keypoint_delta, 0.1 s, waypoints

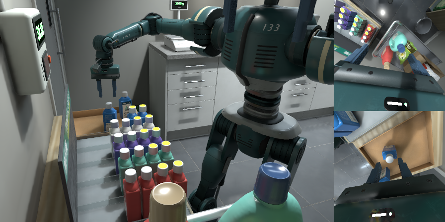R -245 389 996, 0 100 -1, -100 0 -9, 47. L 151 49 422, 0 100 0, 67 0 -74, 110. Base. Camera 529, 1 42 91, 100 -1 0

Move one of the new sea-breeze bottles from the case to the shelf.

R499501504500499499500499499 L500499499 B500500500
